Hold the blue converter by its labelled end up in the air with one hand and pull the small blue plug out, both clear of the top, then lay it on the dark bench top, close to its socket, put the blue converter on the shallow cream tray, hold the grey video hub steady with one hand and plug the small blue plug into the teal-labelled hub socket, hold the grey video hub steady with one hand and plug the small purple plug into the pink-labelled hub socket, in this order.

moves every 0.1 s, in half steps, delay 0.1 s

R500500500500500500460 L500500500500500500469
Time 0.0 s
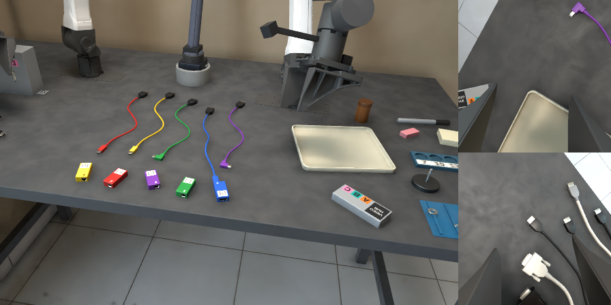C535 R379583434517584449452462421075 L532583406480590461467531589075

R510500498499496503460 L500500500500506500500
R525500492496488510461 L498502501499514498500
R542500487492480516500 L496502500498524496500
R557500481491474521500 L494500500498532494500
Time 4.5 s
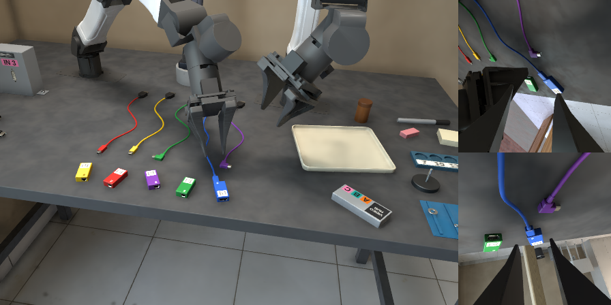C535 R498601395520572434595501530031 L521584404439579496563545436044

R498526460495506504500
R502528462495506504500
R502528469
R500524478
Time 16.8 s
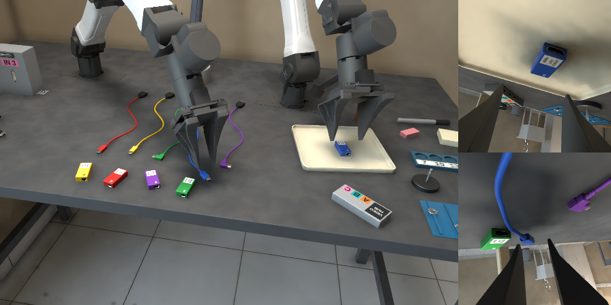C535 R495603390533571437587504550028 L564603410508583445595510529062

L507500413531472511500
L506502411531472511500
L506502411531474511500
L504502410531474511500
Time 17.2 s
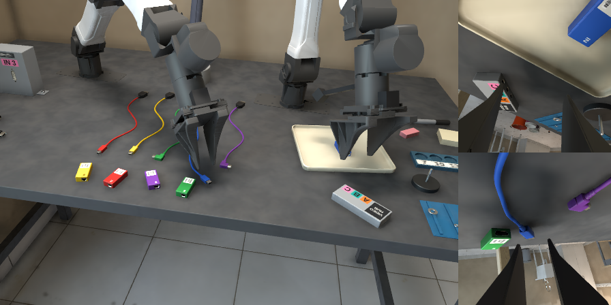C535 R495603390533571437587504550028 L564603395509592462589510544062

L504500410533474512500
L503502414533472512500
L503500414531474513500
L501500419529476512500
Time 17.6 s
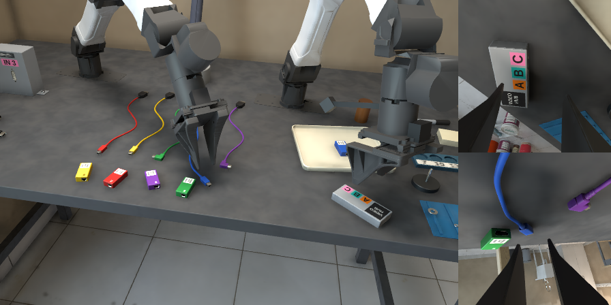C535 R495603390533571437587504550028 L565602376506599485579505562062

L502500428526478511500
L501500445521482509500
L500500470
L498500486505494502500
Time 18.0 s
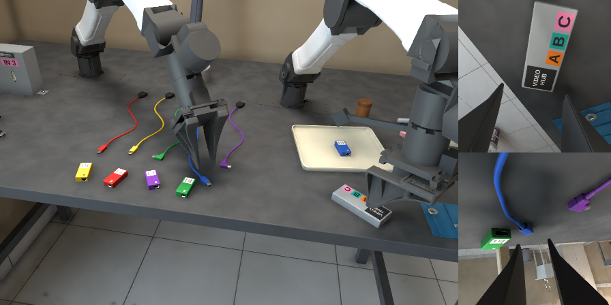C535 R495603390533571437587504550028 L565602366502600498571500570062

hold
hold
R493514483497504499500 L504510500498500501500
R489534472496508500500 L509522505
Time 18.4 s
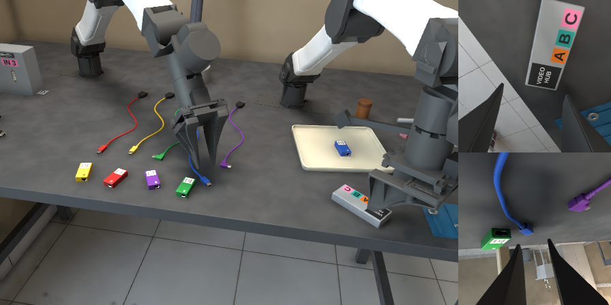C535 R494603389532571437587504549028 L565602365502600499570500571062

R493540473 L509528507500500500500
R497532482 L511532506
R500518489 L509534507500498500500
L507532506
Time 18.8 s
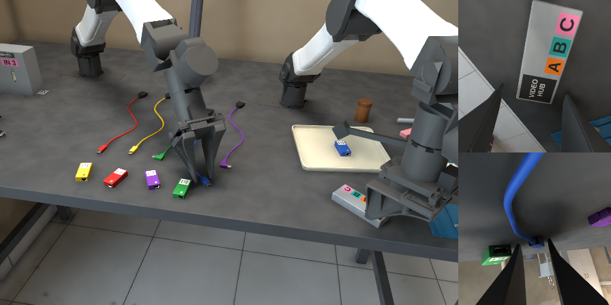C535 R493609386531570435588505547027 L567609366502600499570499572062

L502526504
L501522502502500499500
hold
R499504498500500500472 L502508499500500500460
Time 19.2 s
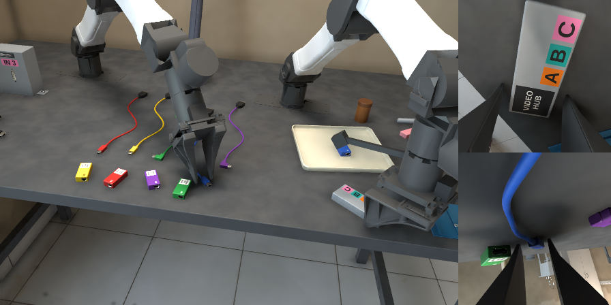C535 R493609386531570435588505547028 L567612367502600500570499572062

L500508500500500500460
R499506498 L499508498500500500460
L501508497500500500490
R502504499 L499504498500500500490
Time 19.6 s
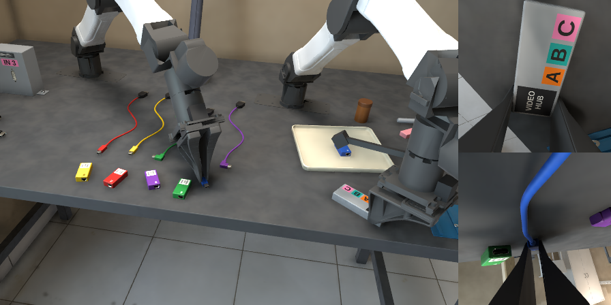C535 R493609386531570435588505547010 L567612367502600500570499572040

R502496504500502500500 L491492499500498500490
R501490508500504500500 L480480504500496500500
R500486515500512500500 L457470511499490498500
R498484522500520500500 L434466519499484498500
R497486529502528499500 L411474530501480497500
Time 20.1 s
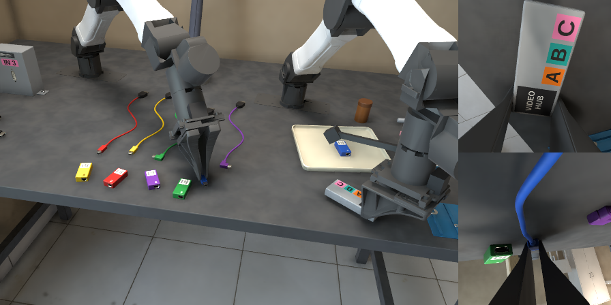C535 R494607388527570433591505541010 L560608369502600500566498575040

R492488534502534499500 L398482536501476497500
R493488535501538497500 L389490540501474497500
R494490537499540498500 L384494539500474496500
R494498537502540499500 L382498540500474496500
